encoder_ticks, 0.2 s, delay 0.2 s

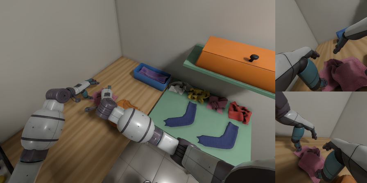R joints 36 8 -54 108 -20 -77 64, 614 159 54, 28 17 -94, 96 -9 27, 106, tips 21 22 153, 32 145 147, 5 152 151. L joints 23 31 -6 105 47 -55 -8, 693 266 55, 21 -22 -95, -90 33 -28, 106, tips 21 -22 153, 32 -146 146, 6 -152 150. Torso joints 526. Base. Head -7 51. Camera 155 -9 695, 62 -8 -78, -12 -99 0
2458,2141,1431,3273,1822,1167,2779,106,21,22,153,32,145,147,5,152,151,2313,2397,1979,3242,2582,1425,1960,106,21,-22,153,32,-146,146,6,-152,150,526,0,0,2048,1969,2631

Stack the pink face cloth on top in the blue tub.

2452,2144,1432,3250,1832,1186,2788,106,21,22,153,32,148,145,6,151,151,2315,2390,1965,3216,2575,1433,1952,107,21,-22,153,32,-147,146,6,-152,150,526,0,0,2048,1968,2631
